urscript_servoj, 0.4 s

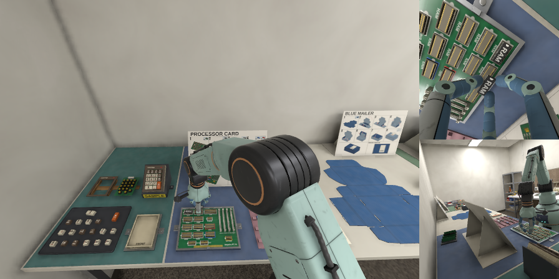R joints -26 35 90 -5 47 29, 473 240 53, -1 0 -100, 100 1 -1, 23, tips 0 -19 147, 17 10 146, -16 10 146. Torso joints 246. Base. Camera 63 207 690, 83 -3 -56, -4 -100 0
servoj([-0.4513, 0.6103, 1.5727, -0.0919, 0.8251, 0.4996])
rq_move(214)
set_thumb([0.000, -0.019, 0.147])
set_index([0.017, 0.010, 0.146])
set_middle([-0.016, 0.010, 0.146])
set_torso([0.246])
set_base([0.000, 0.000, 0.0000])

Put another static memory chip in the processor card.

servoj([-0.4550, 0.6301, 1.5692, -0.0896, 0.8062, 0.5029])
rq_move(220)
set_thumb([0.000, -0.017, 0.146])
set_index([0.016, 0.009, 0.146])
set_middle([-0.016, 0.009, 0.146])
